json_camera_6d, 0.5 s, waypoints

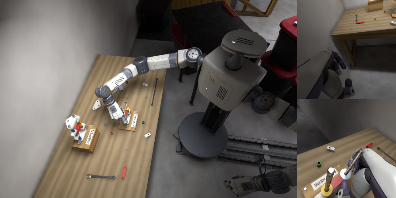R -146 115 1204, 36 42 83, 34 77 -54, 24, tips 16 20 107, 17 74 108, 7 44 74, -10 40 66, -21 39 59. L 396 401 939, -11 26 96, 94 -28 18, 16, tips 18 -26 107, 17 -68 108, 6 -44 74, -10 -40 66, -21 -39 59. Base. Camera 1157, -4 -56 -83
{"right": {"position": [-0.146, 0.115, 1.204], "rotation": [0.869, -0.478, -0.130, 0.343, 0.770, -0.538], "gripper": 0.024, "thumb": [0.016, 0.020, 0.107], "index": [0.017, 0.074, 0.108], "middle": [0.007, 0.044, 0.074], "ring": [-0.010, 0.040, 0.066], "little": [-0.021, 0.039, 0.059]}, "left": {"position": [0.396, 0.401, 0.939], "rotation": [-0.316, -0.923, 0.219, 0.943, -0.280, 0.181], "gripper": 0.016, "thumb": [0.018, -0.026, 0.107], "index": [0.017, -0.068, 0.108], "middle": [0.006, -0.044, 0.074], "ring": [-0.010, -0.040, 0.066], "little": [-0.021, -0.039, 0.059]}, "base": [0.000, 0.000, 0.000]}

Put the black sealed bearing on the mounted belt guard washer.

{"right": {"position": [-0.178, 0.072, 1.221], "rotation": [0.909, -0.357, -0.214, 0.186, 0.809, -0.557], "gripper": 0.024, "thumb": [0.016, 0.019, 0.107], "index": [0.017, 0.074, 0.108], "middle": [0.007, 0.044, 0.074], "ring": [-0.010, 0.040, 0.065], "little": [-0.021, 0.039, 0.059]}, "left": {"position": [0.396, 0.401, 0.939], "rotation": [-0.316, -0.923, 0.219, 0.943, -0.280, 0.181], "gripper": 0.015, "thumb": [0.018, -0.025, 0.107], "index": [0.018, -0.068, 0.108], "middle": [0.006, -0.044, 0.073], "ring": [-0.010, -0.040, 0.066], "little": [-0.021, -0.039, 0.059]}, "base": [0.000, 0.000, 0.000]}
